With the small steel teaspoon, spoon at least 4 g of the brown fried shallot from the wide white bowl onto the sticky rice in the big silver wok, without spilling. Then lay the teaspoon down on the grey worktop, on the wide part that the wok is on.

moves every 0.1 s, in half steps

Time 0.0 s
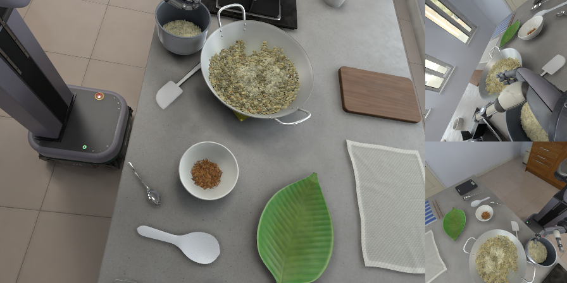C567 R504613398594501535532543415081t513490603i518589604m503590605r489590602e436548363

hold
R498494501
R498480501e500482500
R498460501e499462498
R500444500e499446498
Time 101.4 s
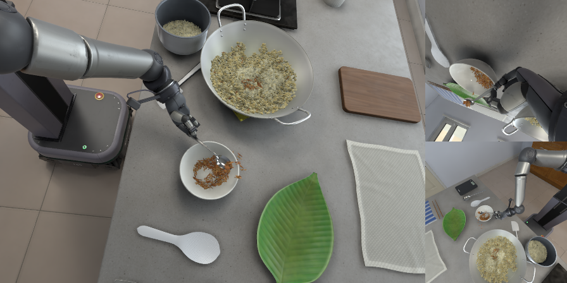C567 R513648310568495427514599507000t515532590i516542592m505538552r492537547e441575308

Re461574452
hold
hold
hold
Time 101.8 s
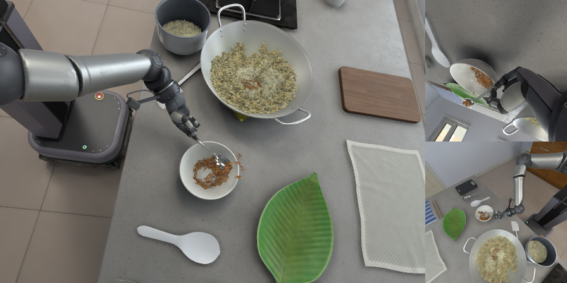C567 R513647309568495427514599507000t515532590i516542592m505538552r492537547e436584302

hold
hold
hold
hold
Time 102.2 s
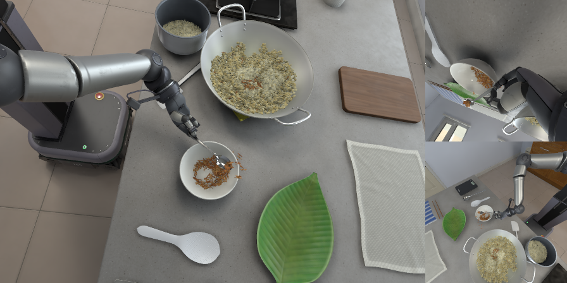C567 R513647309568495427514599506000t515532590i516542592m505538552r492537547e436585302

R498498501
hold
hold
hold
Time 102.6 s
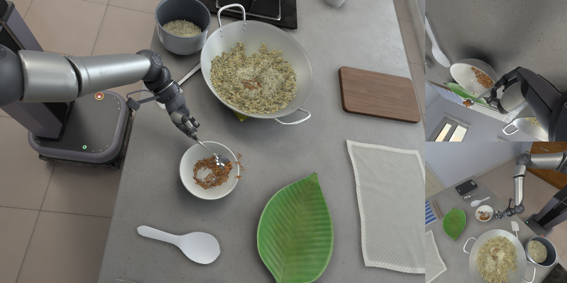C567 R513647309568495427514599506000t515532590i516542592m505538552r492537547e436585302

hold
hold
R502490513499494498500
R503482525498488496500
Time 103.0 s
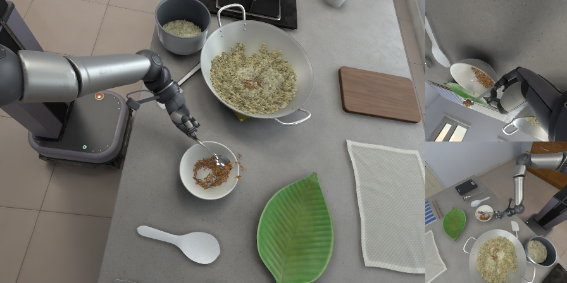C567 R513647309568495427514599506000t515532590i516542592m505538552r492537547e436585302

R509472540497482495500
R512466552497476495500
R515462557496474495500
R516462561496470495500
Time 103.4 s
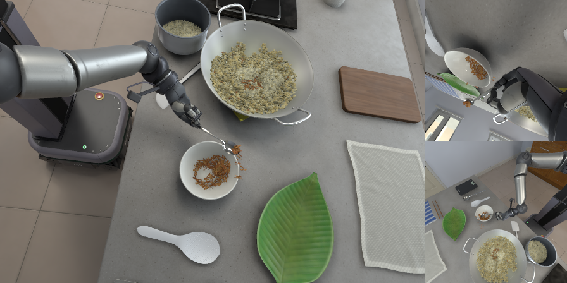C567 R515642317576492436516598507000t515532590i516542592m505538552r492537547e436583302

R518464565495468498500
R521466570496466502500
R524470575496464506500
R526470576498462510500
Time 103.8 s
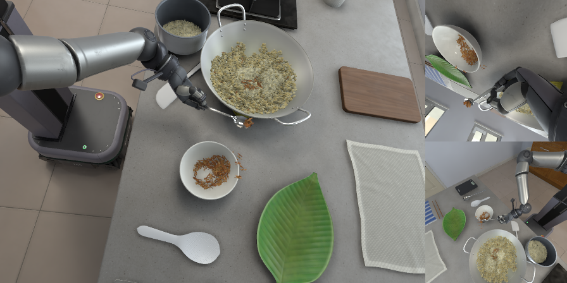C567 R519637328587491451514599508000t515532590i516542592m505538552r492537547e437580304

R528472575496460511500
R528472575495460513500
R528476571493464521500
R528480566486466531500
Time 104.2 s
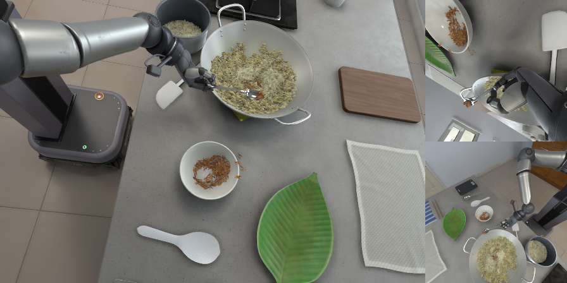C567 R524633340596497471505600507000t515532590i516542592m505538552r492537547e439575306

R527484560479470544500
R529488555473472553500
R531488554469474560500
R533488553467474561500t501507497i502493495
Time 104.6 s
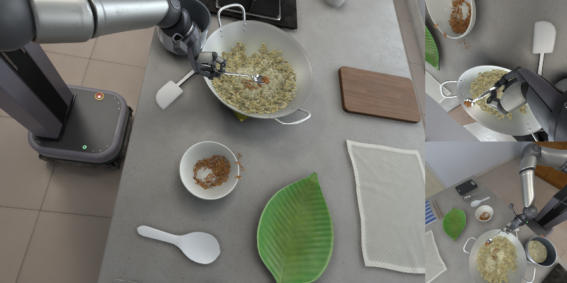C567 R529632350597520485478597493000t515532590i516542592m505538552r492537547e444567316

R529488541462470559500
R524490526457468554500
R517490512453466550500
R514490502450464544500
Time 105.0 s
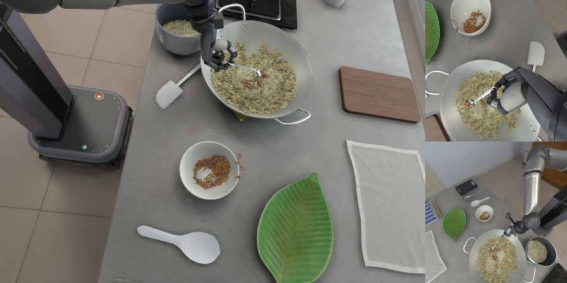C567 R533632355589544492456585470000t515532591i516542591m505538552r492537547e451565329

R515490499448464543500
R515492499447462542500
R517492503447464542500
R520492504447464542500
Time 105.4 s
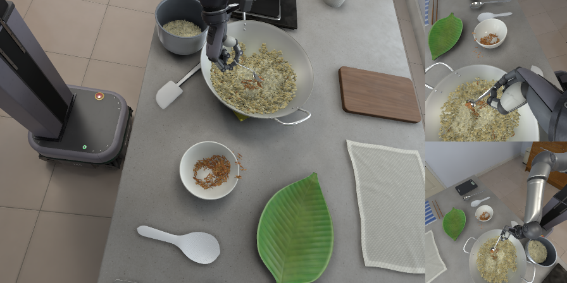C567 R536631354576564493447555435000t515532591i516542591m505538552r492537547e455567339

R520492508450466540500
R518492509458468536500
R515488508469476528500
R507484501478484519500
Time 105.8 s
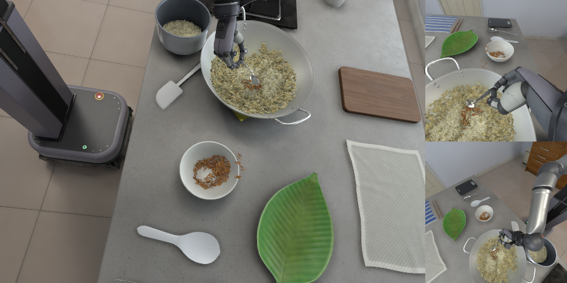C567 R539630355564576489451529417000t515532591i516542591m505538552r492537547e458571350

R493470481487498511500
R476454460493512504500
R457438434498526496500
R443432415500534491500
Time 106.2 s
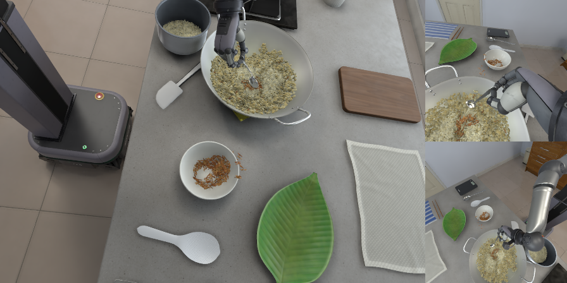C567 R537624350559578482449519416000t515532591i516542591m505538552r492537547e457568349

R432448397500538491500
R428468388498540492500
R427490382496540493500t502509495i502492494
R426504380496540493500t502507496i502493495
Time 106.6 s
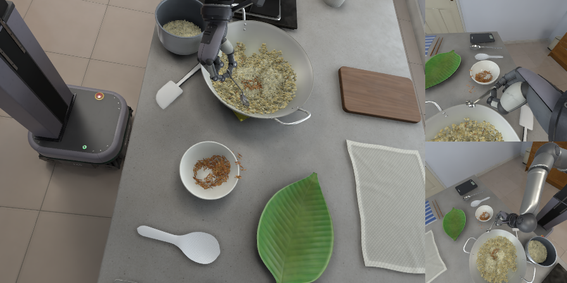C567 R526618332558575469433522429000t515532591i516542591m505538552r492537547e451560335

R429524383496538493500
R435544389496538493500
R441568398496536495500
R447584406496536495500
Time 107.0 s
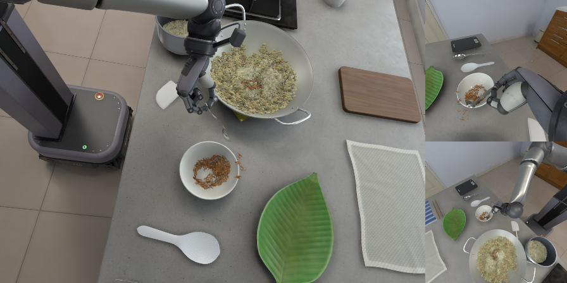C567 R515624313553573456421524444000t515532590i516542591m505538552r492537547e447560324

R456584419496532497500
R464572435496526497500
R475546459
hold
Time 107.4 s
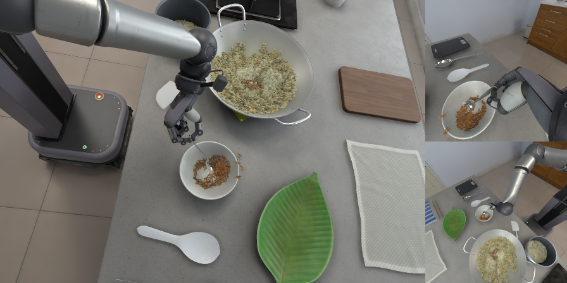C567 R509636301546571447413524457000t515532590i516542591m505538552r492537547e446566319

hold
hold
hold
hold
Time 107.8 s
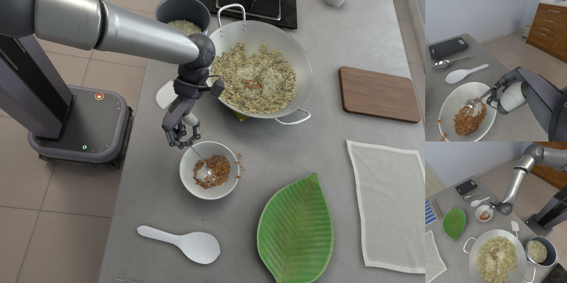C567 R508637300546571446413524457000t515532590i516542591m505538552r492537547e446567319

R497512521489506505500
R495528540480510510500
R492542553473512513500
R494548552475512512500
